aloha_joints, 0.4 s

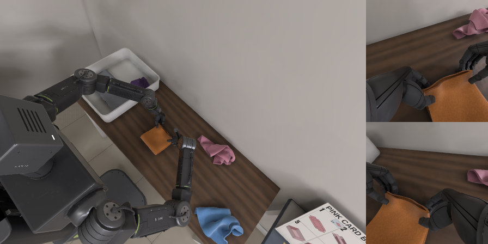R joints 37 31 -50 88 62 -69 59, 500 -67 836, -43 59 -68, 84 -2 -55, 12, tips 13 27 105, 17 51 105, 3 51 105, -10 51 102, -23 52 92. L joints 64 30 -88 79 84 -54 56, 512 40 836, -53 -44 -73, -83 9 55, 12, tips 13 -27 105, 18 -52 105, 4 -52 105, -10 -51 102, -23 -52 92. Torso joints 758. Base. Camera 188 -304 1828, 40 24 -89, 70 -70 13
[1.125, 0.524, -1.542, 1.380, 1.458, -0.938, 0.983, 0.15, 0.013, -0.027, 0.105, 0.018, -0.052, 0.105, 0.004, -0.052, 0.105, -0.010, -0.051, 0.102, -0.023, -0.052, 0.092, 0.643, 0.540, -0.868, 1.543, 1.078, -1.196, 1.037, 0.15, 0.013, 0.027, 0.105, 0.017, 0.051, 0.105, 0.003, 0.051, 0.105, -0.010, 0.051, 0.102, -0.023, 0.052, 0.092, 0.758, 0.000, 0.000, 0.000]

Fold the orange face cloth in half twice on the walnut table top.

[1.132, 0.519, -1.537, 1.370, 1.465, -0.947, 0.976, 0.30, 0.013, -0.022, 0.105, 0.018, -0.057, 0.105, 0.004, -0.056, 0.105, -0.011, -0.057, 0.102, -0.023, -0.060, 0.092, 0.653, 0.535, -0.865, 1.536, 1.081, -1.202, 1.035, 0.30, 0.013, 0.021, 0.105, 0.018, 0.058, 0.105, 0.003, 0.058, 0.105, -0.010, 0.058, 0.102, -0.023, 0.060, 0.092, 0.758, 0.000, 0.000, 0.000]
